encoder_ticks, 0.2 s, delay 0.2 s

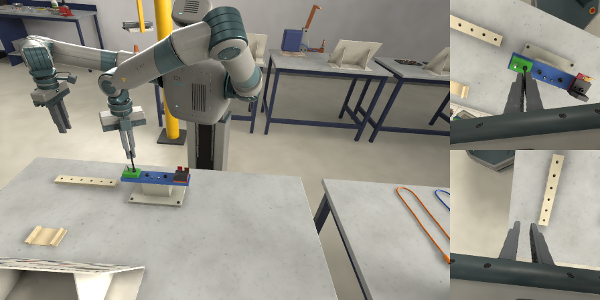R joints 115 71 -99 125 -75 97 -50, 450 -382 208, 0 0 -100, 97 26 0, 21. L joints 129 2 -118 105 126 -60 128, 483 -72 194, 0 0 -100, -71 71 0, 5. Torso joints 681. Base. Camera 1036 412 724, -78 -20 -59, -30 95 6
3359,2852,924,3469,1198,3157,1476,21,3511,2075,706,3239,3483,1362,3500,5,681,0,0,2048

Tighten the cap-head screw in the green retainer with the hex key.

3360,2852,924,3469,1199,3158,1476,21,3512,2076,709,3239,3486,1358,3499,0,681,0,0,2048
